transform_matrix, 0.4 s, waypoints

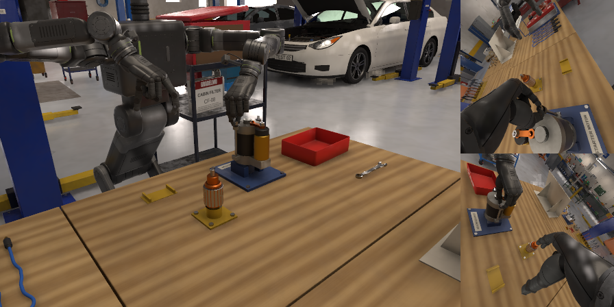R 403 -244 1081, 0 0 -100, 86 50 0, 93, tips 15 -7 124, 23 101 125, 6 101 126, -10 40 66, -21 39 60. L 457 4 997, 0 0 -100, -22 98 0, 1, tips 14 -35 124, 16 -58 125, 7 -44 70, -10 -40 62, -21 -39 55. Base. Camera 1148 -737 1312, -64 66 -39, 72 69 -2
right matrix: -0.504 0.864 -0.003 0.403 0.864 0.504 0.004 -0.244 0.005 -0.001 -1.000 1.081; gripper: 0.093; thumb: 0.015 -0.007 0.124; index: 0.023 0.101 0.125; middle: 0.006 0.101 0.126; ring: -0.010 0.040 0.066; little: -0.021 0.039 0.060
left matrix: -0.976 -0.216 -0.002 0.457 -0.216 0.976 0.003 0.004 0.001 0.003 -1.000 0.997; gripper: 0.001; thumb: 0.014 -0.035 0.124; index: 0.016 -0.058 0.125; middle: 0.007 -0.044 0.070; ring: -0.010 -0.040 0.062; little: -0.021 -0.039 0.055
base: 0.000 0.000 0.000

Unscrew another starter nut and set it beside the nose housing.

right matrix: -0.504 0.864 -0.003 0.403 0.864 0.504 0.003 -0.245 0.005 -0.001 -1.000 1.081; thumb: 0.015 -0.008 0.124; ring: -0.010 0.040 0.067
left matrix: -0.661 -0.750 0.003 0.456 -0.750 0.661 0.004 0.004 -0.004 0.001 -1.000 0.997; gripper: 0.000; thumb: 0.017 -0.048 0.119; index: 0.018 -0.044 0.120; middle: 0.007 -0.044 0.065; ring: -0.009 -0.041 0.057; little: -0.021 -0.040 0.052
